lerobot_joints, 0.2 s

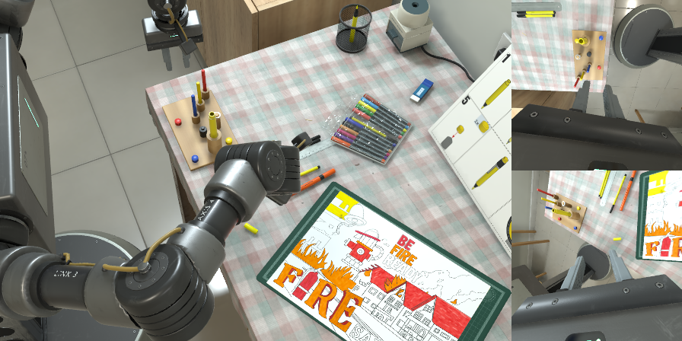R joints 128 31 -119 99 -47 43 125, 523 -134 1010, -9 46 -89, 72 -58 -37, 45. L joints 144 23 -123 121 -56 37 -84, 427 177 1011, 0 0 -100, -100 -2 0, 26. Torso joints 601. Base. Camera 398 -760 2107, 10 51 -86, 98 -20 0
{"right_j1.pos": 127.6, "right_j2.pos": 30.6, "right_j3.pos": -118.7, "right_j4.pos": 99.3, "right_j5.pos": -46.6, "right_j6.pos": 43.4, "right_j7.pos": 124.8, "right_grip.pos": 41, "left_j1.pos": 143.9, "left_j2.pos": 22.7, "left_j3.pos": -123.5, "left_j4.pos": 121.4, "left_j5.pos": -56.3, "left_j6.pos": 37.1, "left_j7.pos": -83.6, "left_grip.pos": 23, "t1.pos": 601.0, "forward.pos": 0.0, "left.pos": 0.0, "turn_left.pos": 0.0}

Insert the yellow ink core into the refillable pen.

{"right_j1.pos": 119.0, "right_j2.pos": 31.7, "right_j3.pos": -115.8, "right_j4.pos": 102.3, "right_j5.pos": -35.7, "right_j6.pos": 37.2, "right_j7.pos": 114.9, "right_grip.pos": 31, "left_j1.pos": 140.0, "left_j2.pos": 25.0, "left_j3.pos": -126.2, "left_j4.pos": 121.5, "left_j5.pos": -56.6, "left_j6.pos": 31.8, "left_j7.pos": -59.2, "left_grip.pos": 23, "t1.pos": 600.9, "forward.pos": 0.0, "left.pos": 0.0, "turn_left.pos": 0.0}
